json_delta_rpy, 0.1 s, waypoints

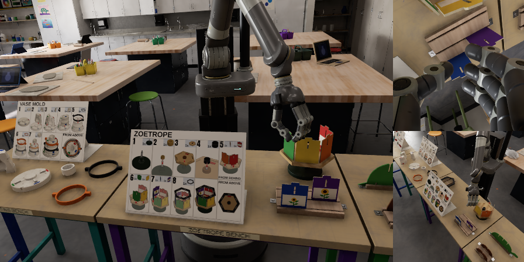R 590 240 230, 32 15 -94, 57 76 31, 15, tips 0 -20 176, 30 17 179, 0 18 178, -30 17 178. Base. Camera 1516 -49 673, -91 -5 -40, -2 100 -7

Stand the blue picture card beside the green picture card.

{"arm": {"position": {"x": 80.4, "y": -18.3, "z": -30.0}, "rotation": {"roll": 5.0, "pitch": 9.6, "yaw": -36.8}, "thumb": {"thumb_x": 0.0, "thumb_y": -0.8, "thumb_z": 0.2}, "index": {"index_x": 0.0, "index_y": -0.1, "index_z": 0.0}, "middle": {"middle_x": 0.0, "middle_y": -0.3, "middle_z": 0.1}, "ring": {"ring_x": 0.0, "ring_y": 0.5, "ring_z": 0.2}}, "base": {"forward": 0.1, "left": 0.1, "turn_left": 0.0}}
